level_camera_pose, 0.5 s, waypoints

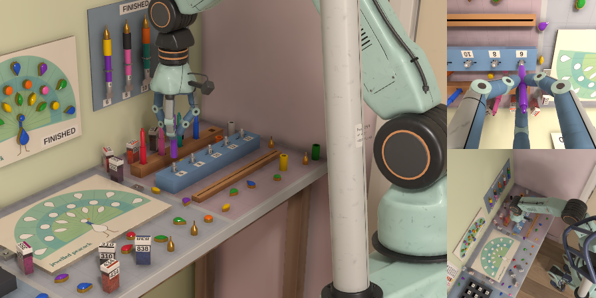R -93 607 1422, 0 100 -1, -93 0 -37, 8, tips 0 -11 145, 11 6 146, -11 6 146. Camera 733, 1 41 91, 100 -2 0
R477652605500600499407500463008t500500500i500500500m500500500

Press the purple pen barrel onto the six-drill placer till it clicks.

R477656606499600497407498463000t500513493i482489488m517491489
